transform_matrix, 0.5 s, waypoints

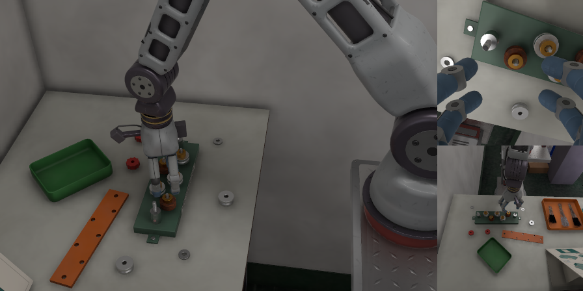R 699 -91 120, -1 1 -100, 33 -94 -1, 59, tips 19 -37 147, 18 37 146, -18 37 146, -18 -38 147. Base. Camera 441 735 972, 13 -73 -67, -99 -16 -2
matrix: 0.944 0.329 -0.005 0.699 0.329 -0.944 0.006 -0.091 -0.003 -0.007 -1.000 0.120; gripper: 0.059; thumb: 0.019 -0.037 0.147; index: 0.018 0.037 0.146; middle: -0.018 0.037 0.146; ring: -0.018 -0.038 0.147
base: 0.000 0.000 0.000

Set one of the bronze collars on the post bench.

matrix: 0.987 0.158 -0.004 0.680 0.158 -0.987 0.010 -0.102 -0.002 -0.010 -1.000 0.083; gripper: 0.058; thumb: 0.019 -0.038 0.147
